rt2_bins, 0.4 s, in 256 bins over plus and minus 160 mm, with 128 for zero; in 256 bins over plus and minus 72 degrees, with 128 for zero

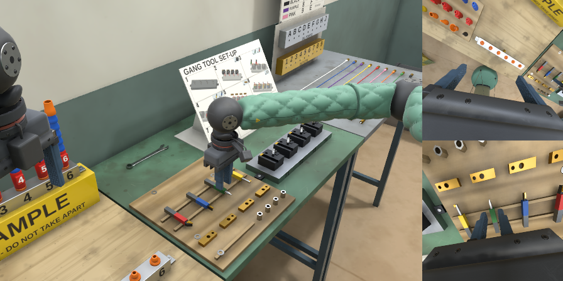R 637 -487 917, 0 0 -100, 30 95 0, 24. L 744 6 1207, 0 0 -100, 0 -100 0, 110. Camera 350 267 1559, 33 -78 -53, -92 -40 0

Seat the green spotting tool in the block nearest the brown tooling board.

0 127 127 112 128 128 128 199 128 128 128 128 128 128 0
